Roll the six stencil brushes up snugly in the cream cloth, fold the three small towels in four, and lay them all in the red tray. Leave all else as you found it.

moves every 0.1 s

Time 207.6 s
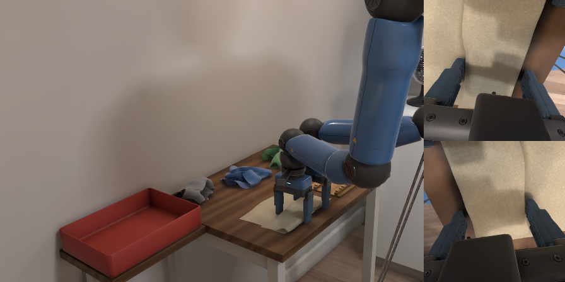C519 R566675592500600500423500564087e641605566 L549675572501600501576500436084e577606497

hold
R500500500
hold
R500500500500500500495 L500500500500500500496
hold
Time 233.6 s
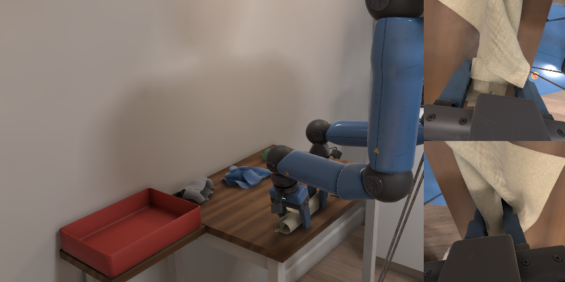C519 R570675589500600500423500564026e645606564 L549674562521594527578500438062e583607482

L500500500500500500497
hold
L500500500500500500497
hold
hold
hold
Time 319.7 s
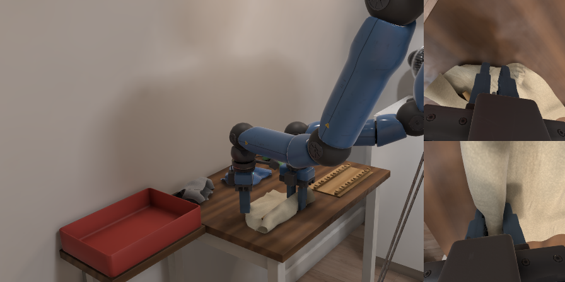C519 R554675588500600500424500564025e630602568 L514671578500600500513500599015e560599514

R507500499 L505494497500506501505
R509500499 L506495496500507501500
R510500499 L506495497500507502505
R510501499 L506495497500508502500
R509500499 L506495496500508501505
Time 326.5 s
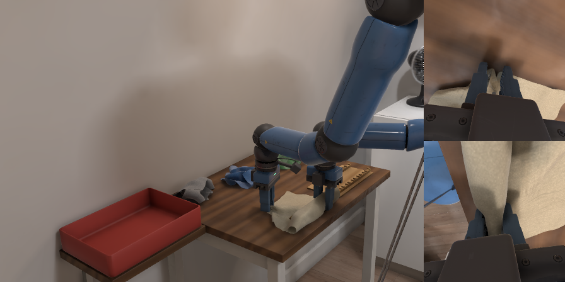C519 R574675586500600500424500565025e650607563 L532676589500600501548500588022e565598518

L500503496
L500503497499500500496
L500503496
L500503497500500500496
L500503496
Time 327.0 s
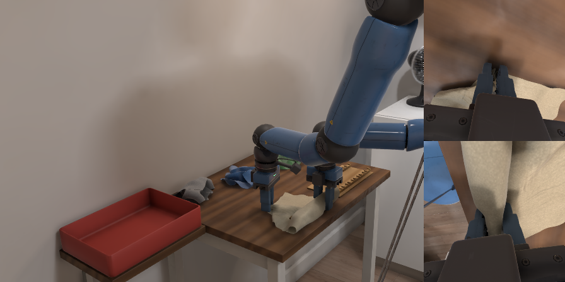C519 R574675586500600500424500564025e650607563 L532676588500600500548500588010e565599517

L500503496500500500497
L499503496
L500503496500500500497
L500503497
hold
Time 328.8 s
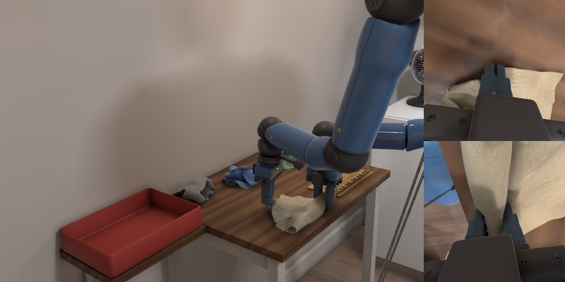C519 R574675586500600500424500564025e650607563 L531669584493600504552500586002e569602510

L503484495503503506500
L503486494503503506500
L504486493504504505500
L505486493504504505500
L505487493504503506500
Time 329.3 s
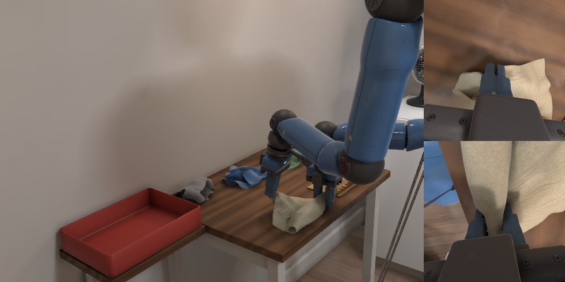C519 R574675586500600500424500564025e650607563 L533660581483598513558500582002e575605501

L505488493504502507500
L506490492505502507500
L507491492505502507500
L508491491506502507500
L509490491506503508500
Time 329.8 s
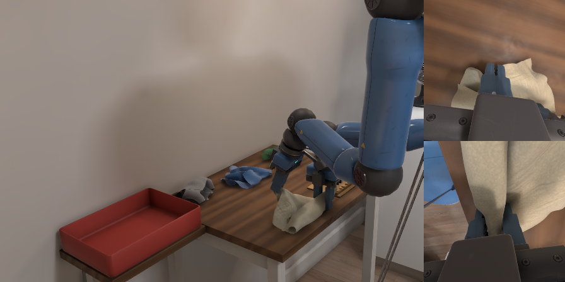C519 R574675586500600500424500564025e650607563 L537654576470593523561499579002e580607489

L508491491505503507500
L505495495503501504500
hold
hold
hold
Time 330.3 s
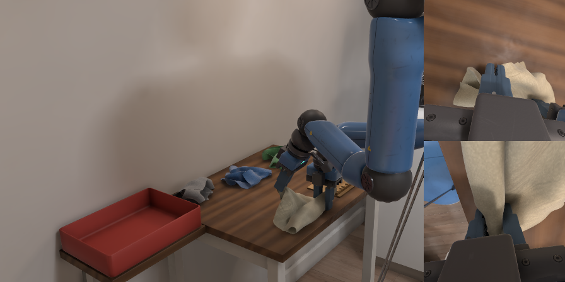C519 R574675586500600500424500564025e650607563 L539653575466590527562500578002e582607482

hold
hold
hold
L504499495502501503500
L509498491504501505500
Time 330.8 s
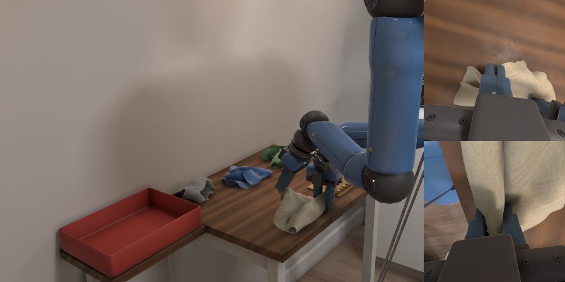C519 R574675586500600500424500564025e650607563 L540652573464589529563500578002e583607481

L511498489504501506500
L511498490504501506500
L510499490505501506500
L510499490505501506500
L511502490505500506500
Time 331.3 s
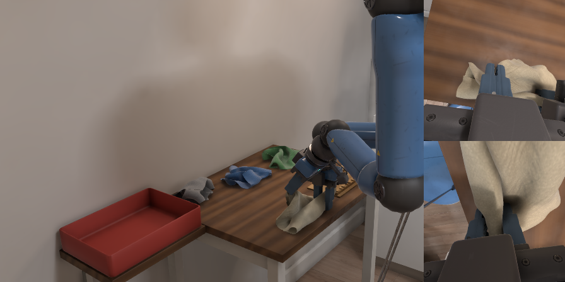C519 R574675586500600500424500564025e650607563 L546652568455581537564500577002e584606468

L511504490505500506500
L510506490505500506500
L510507490505500506500
L510508490504500506500
L509508491504501506500
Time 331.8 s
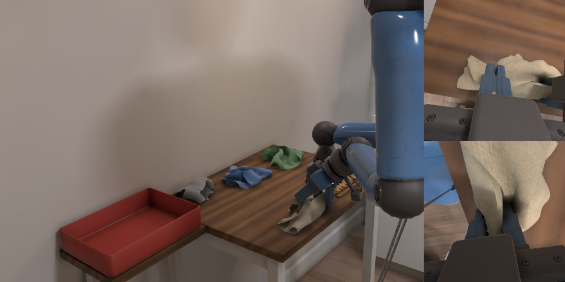C519 R574675586500600500424500564025e650607563 L552655562446571544564501577002e581603458

L508508492504501505500
L507508492503500503500
L507508493503500503500
L507509493503500504500
L506509493502500504500
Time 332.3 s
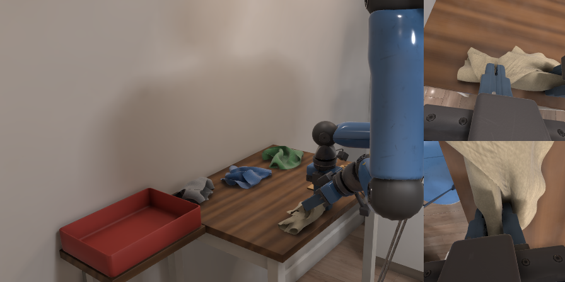C519 R574675585500600500423500564025e650607563 L555660559441564549564500577003e577602454

L505508494502500503500
L504505496
hold
L500500499
hold
L500500499
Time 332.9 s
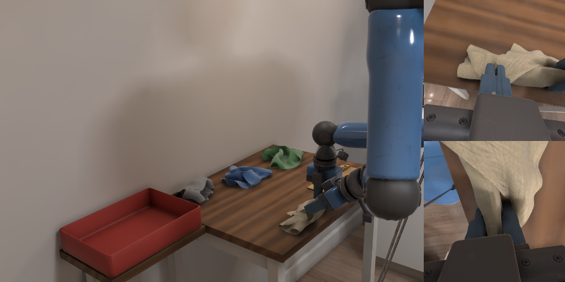C519 R574675585500600500423500564025e650607563 L557662557439562550564500577003e575602454

L502502497
L505504495
L505504495
L504503496
L502502497
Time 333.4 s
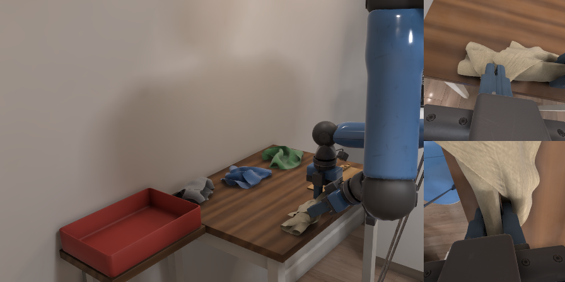C519 R574675585500600500423500564025e650607563 L559663556439561550564500577003e573601454

hold
hold
hold
hold
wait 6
L500501499500499500516
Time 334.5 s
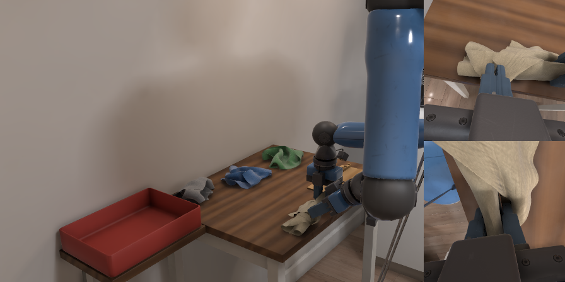C519 R574675585500600500423500564025e650607563 L559664556439562550564500577003e573601454

hold
L500501499499500500500
hold
hold
hold
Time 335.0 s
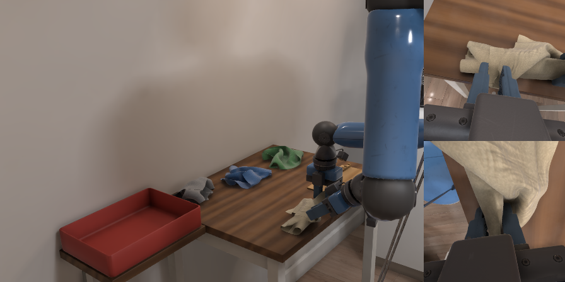C519 R574675586500600500423500564025e650607563 L559664555439562550564500577019e573601454

L500499501500500500519
L500500501
hold
hold
L500500500500500500518
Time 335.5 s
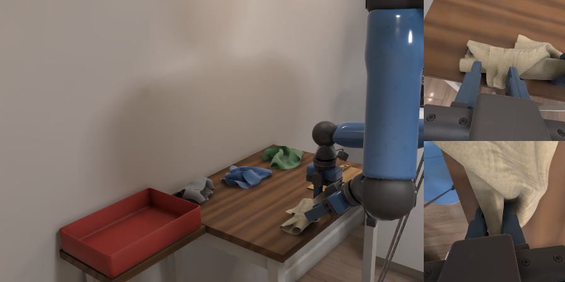C519 R574675586500600500424500564025e650607563 L559664555439562550564501577038e573601454

hold
hold
hold
hold
hold
L500499500499501499500
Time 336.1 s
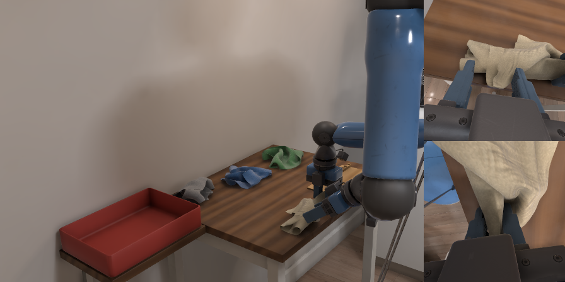C519 R574675586500600500424500564025e650607563 L559664555439562550564501577056e573601454

L499496500496504496500
L498493499494508494500
L497490498493510493500
L496488498492510492500
L496488499492509492500
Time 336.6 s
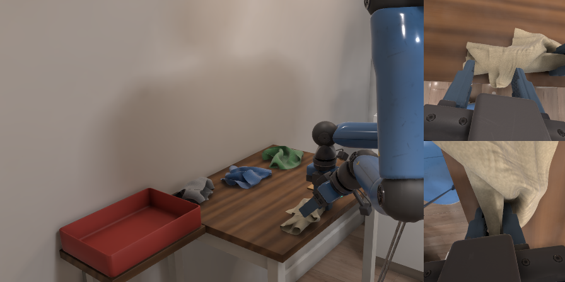C519 R574675585500600500424500564025e650607563 L557659555456575549575501566056e579600448

L496490500492510493500
L496494501491512495500
L495497502490513496500
L495499502490514497500
L494500503490514497500
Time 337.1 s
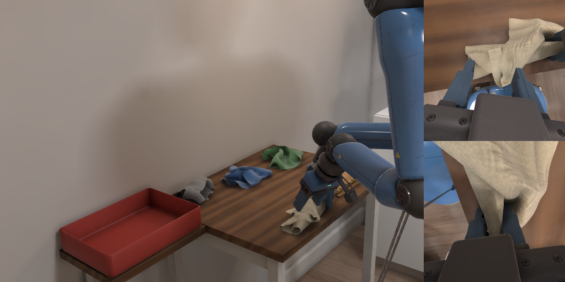C519 R574675586500600500424500564025e650607563 L555657555474586543588503547056e589601452

L494500503490514496500
L493500503490514496500
L493499503489514497500
L493499503489514497500
L494500503490514496500
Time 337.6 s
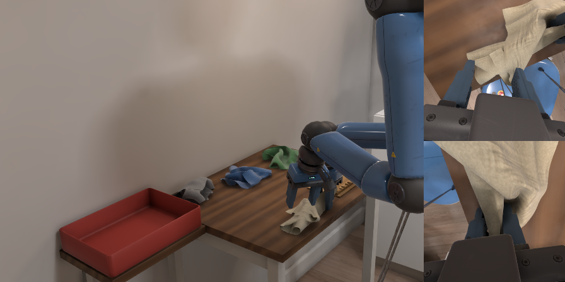C519 R574675586500600500424500564025e650607563 L551657557490595530598503521056e590605465

L494500503490514496500
L493499502489514497500
L493499502490513497500
L494500503494514498500
L495500504498515500500
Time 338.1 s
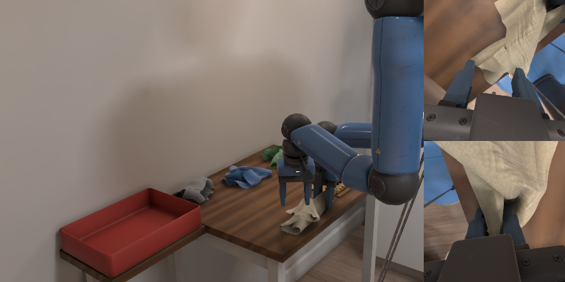C519 R574675586500600500424500564025e650607563 L547657559501599517600500494056e585607478

L495500504499515501500
L495500503499515500500
L495500504499516500500
L494500504500516501500
L495500504499515501500
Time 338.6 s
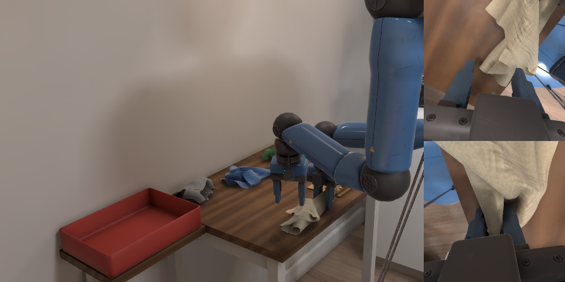C519 R574675586500600500424500564025e650607563 L545657561505599514593500465056e582607483

L495499504499515500500
L495499504499515500500
L495500503500515500500
L495500503500515500500
L496500503499514500500
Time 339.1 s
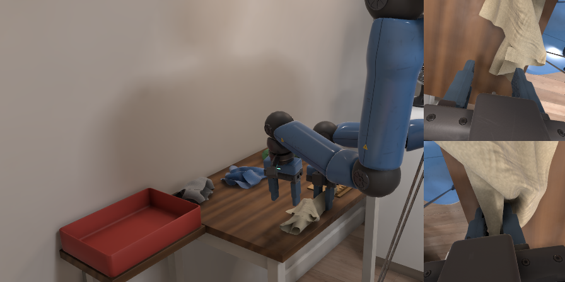C519 R574675586500600500424500564025e650607563 L542657563509599511579500439056e579607488

L498499502499508500500
hold
L500500500
hold
L501500503501500500496
L505503513502501498500
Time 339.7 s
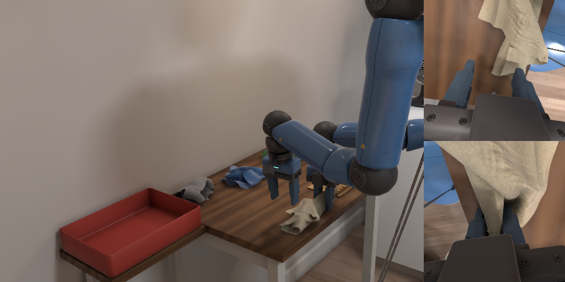C519 R574675586500600500424500564025e650607563 L542657564510599511576499436056e578607490

L509506522502502496494
L510507526502502495500
L510508525503502495494
L510509522504502495500
L508509518503501496500
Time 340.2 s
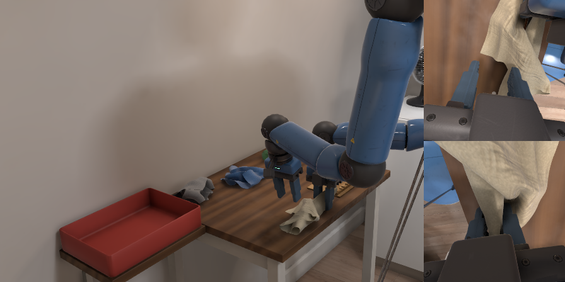C519 R574675586500600500424500564025e650607563 L547662577519597515574496433043e574606498

L506512512502500497500
L504515508501500499500
L503517506
L503516505
L502513503
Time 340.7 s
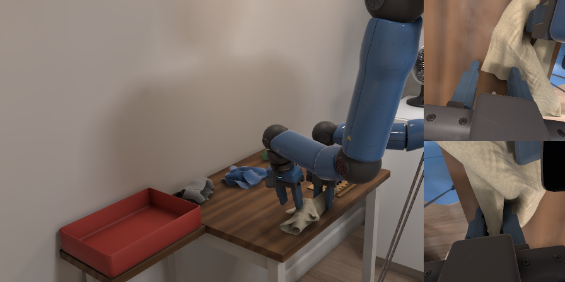C519 R574675586500600500424500564025e650607563 L549670581521597516574495432043e573605501

L500510501
L500509500
L500508500
L500505500
hold
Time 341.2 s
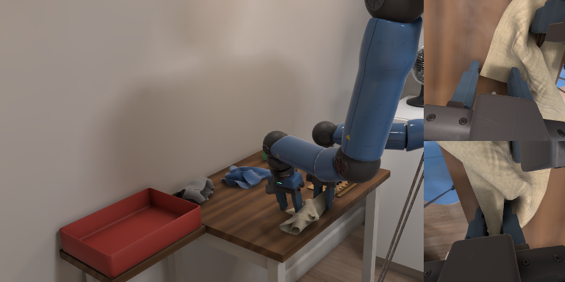C519 R574675586500600500424500564025e650607563 L549674582521597516574495432043e573605502

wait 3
L501500500
L501501500
L501502500500500500494
hold
L501501499
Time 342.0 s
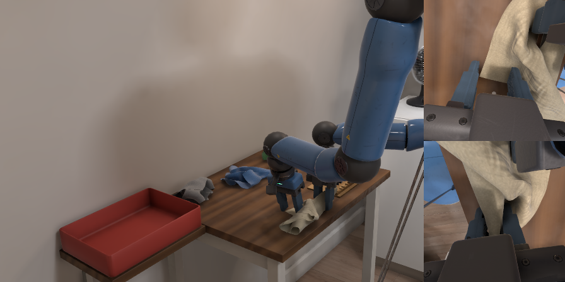C519 R574675586500600500424500564025e650607563 L550675582521597516574495433043e573605502

L502501499
L503501498500500500494
L503501498
L502501498499500499494
L502501498
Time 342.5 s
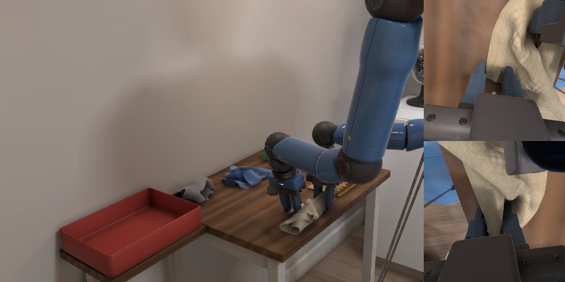C519 R574675586500600500424500564025e650607563 L550675581520597516574496433026e573605501

L503502498500500500495
L503502497
L503501497500500499496
L502502497
L502502498500500500496
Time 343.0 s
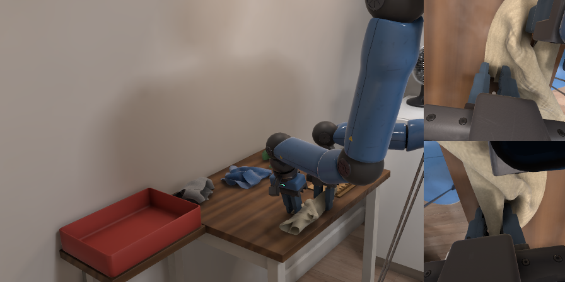C519 R574675586500600500424500564025e650607563 L551675580521596516574495433017e574605500

L502502498
L502502498499500500496
L502501498
L501501498
L502502498500500500497
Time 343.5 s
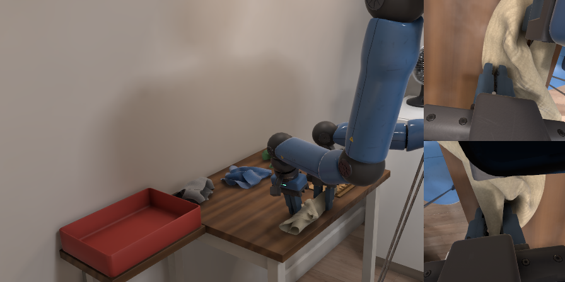C519 R574675586500600500424500564025e650607563 L552675579521597516574495433008e574605499

L502502498
L502502498500500500497
L502502498
hold
L501502499500500500504
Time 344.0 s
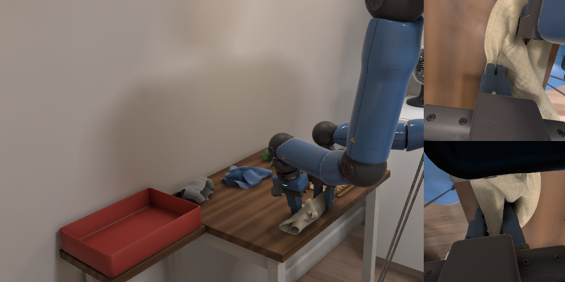C519 R574675586500600500424500564025e650607563 L553675579521597516574495433002e575605498

hold
hold
hold
hold
hold
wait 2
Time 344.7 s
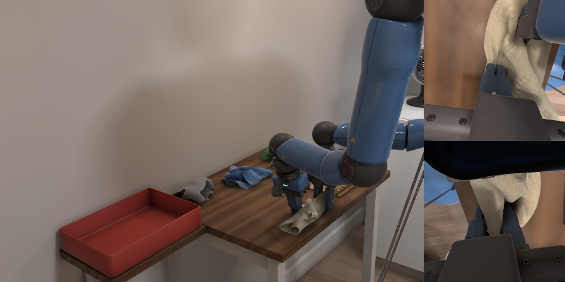C519 R574675586500600500424500564025e650607563 L553675579521597516574495432002e575606498

L501494500501500500500
L501489500502500500500
L501487500503500500500
L502486500503500500500
L502486500503500501500
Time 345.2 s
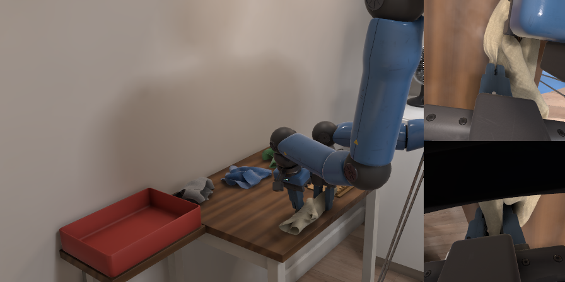C519 R574675586500600500424500564025e650607563 L554670578521596520574498432002e576606495

L502488500503500501500
L503490500504500502500
L504491499506500503500
L505492498507500504500
L506492497507500504500
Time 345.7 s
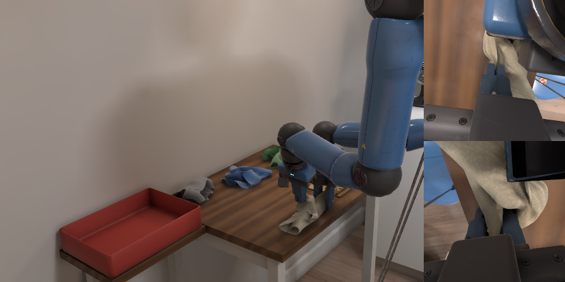C519 R574675586500600500424500564025e650607563 L556664578515594529573509433002e580607489

L507493497507500504500
L507494497507500503500
L504496498504500502500
hold
hold
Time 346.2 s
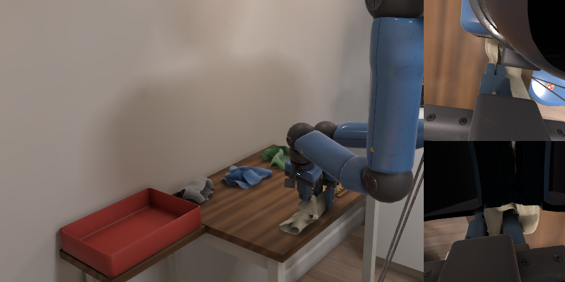C519 R574675586500600500424500564025e650607563 L558662577511592537573517434002e583607482

hold
L504499497503501502500
L508499495507501505500
L509500494508500506500
L509499494508500505500
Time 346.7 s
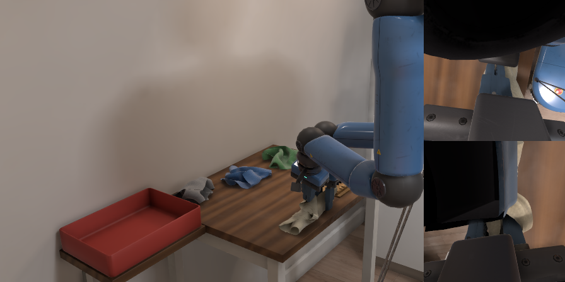C519 R574675586500600500424500564025e650607563 L561662575506589545571528435002e585606475

L509499494508501505500
L508500495507501506500
L507502496507500506500
L507504495507500506500
L507505495506500506500
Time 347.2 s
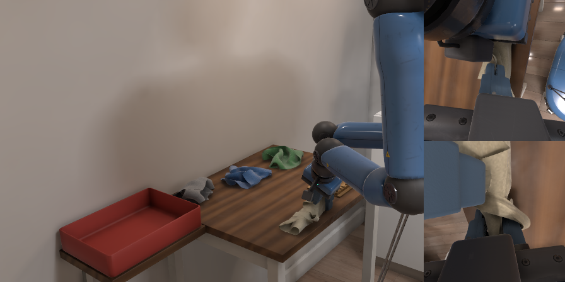C519 R574675585500600500423500564025e650607563 L565662572496582556566544440002e587604463

L506506496506500506500
L504504496
L502501498501500501500
hold
hold
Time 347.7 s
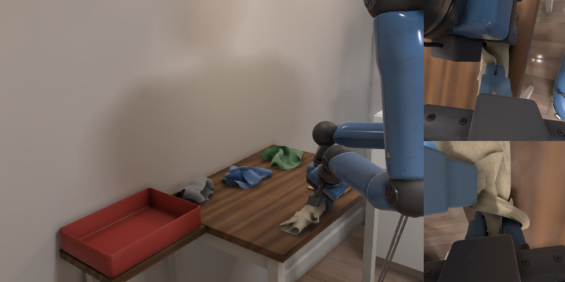C519 R574675585500600500423500564025e650607563 L567664572492579560564550442002e587603459

hold
hold
hold
hold
hold
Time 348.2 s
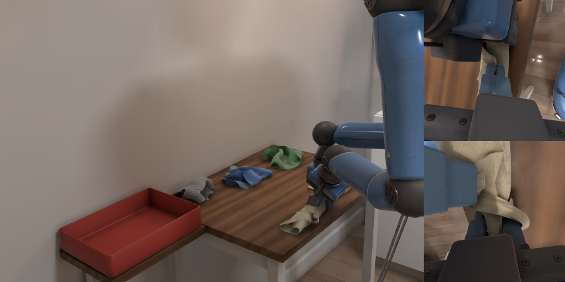C519 R574675585500600500423500564025e650607563 L567664572492579560564550442002e587603459

hold
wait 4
L502502499502502500500
L504503499505503501500
L505503498506503502500
L506503498506503501500
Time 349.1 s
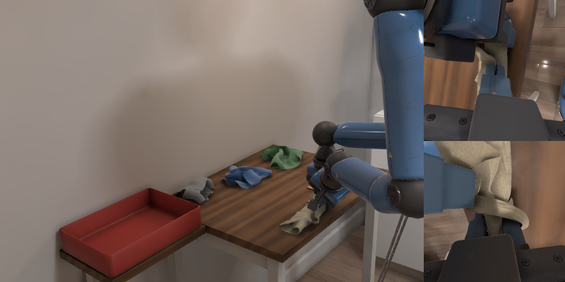C519 R574675585500600500423500564025e650607563 L568664572493574567561556444002e587603457

L506503498506503501500
L506503498506503501500
L506503497506503501500
L506504497505503501500
L504503497503502501500
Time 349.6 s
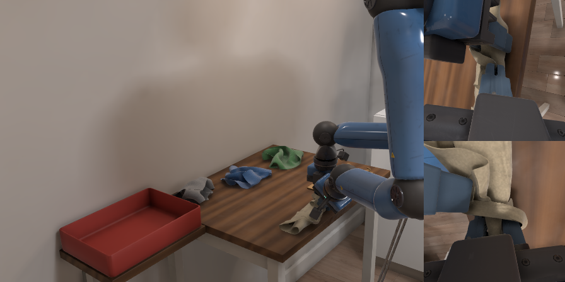C519 R574675585500600500423500564025e650607563 L570666572494565575557564449002e587602453

L503502496
hold
hold
L500500500500500500500
hold
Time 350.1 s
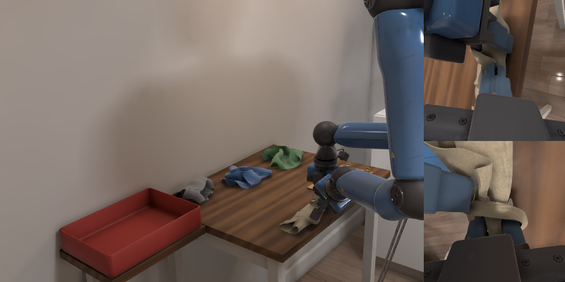C519 R574675585500600500423500564025e651607563 L570665572493564576557565450002e587601453

hold
hold
L500500500500500500500
hold
hold
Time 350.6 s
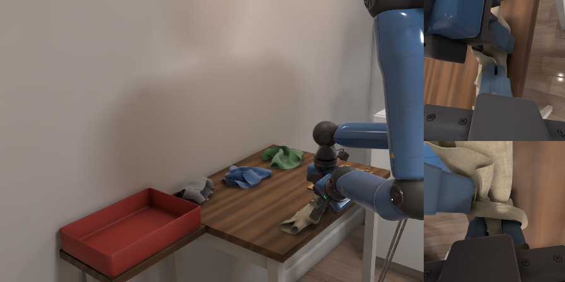C519 R574675585500600500423500564025e650607563 L570665573492564577557566451002e587602453

hold
L501501499499501500510
L503502497498501499505
L504502495498502498507
L504502495498502498500
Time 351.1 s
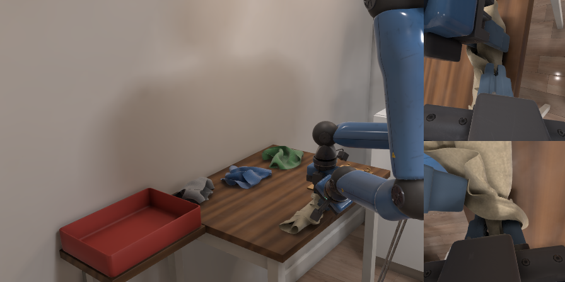C519 R574675585500600500423500564025e650607563 L571666571495565576557564449004e588601453

L502500498499501499507
hold
L500500499499500500510
L500499499
L500499499500500500504
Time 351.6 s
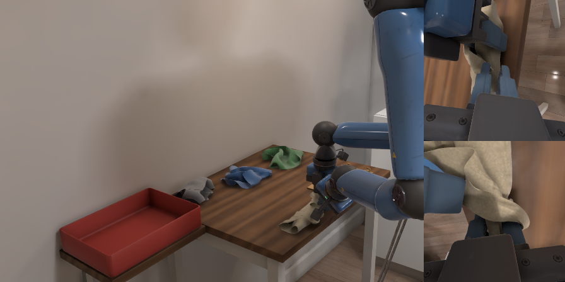C519 R574675586500600500424500564025e650607563 L571666571495566575557563448014e588601452

L501500499
L501499498500501500500
L501498497
L500496495
L501495494
